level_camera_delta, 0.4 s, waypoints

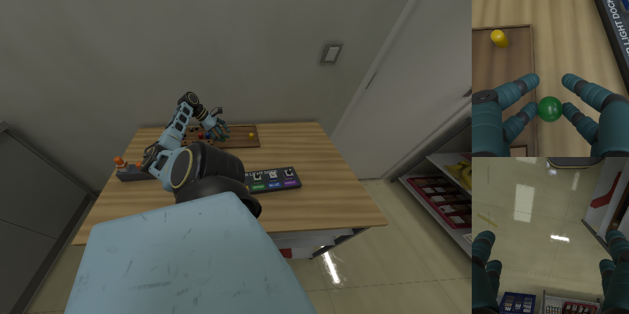R 396 345 -157, 0 100 0, -27 0 96, 112, tips 19 -66 131, 19 66 131, -19 66 131, -19 -66 131. L -56 495 603, 64 77 -2, -4 1 -100, 22, tips 19 19 131, 19 -19 131, -19 -21 132, -19 20 131. Base. Head 74 47. Camera 618, 0 74 68, 100 0 0

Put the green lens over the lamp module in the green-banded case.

R500500500500500500500 L567480413498529499499t500500500i500500500m500505498r500497499 B500500500 E499500
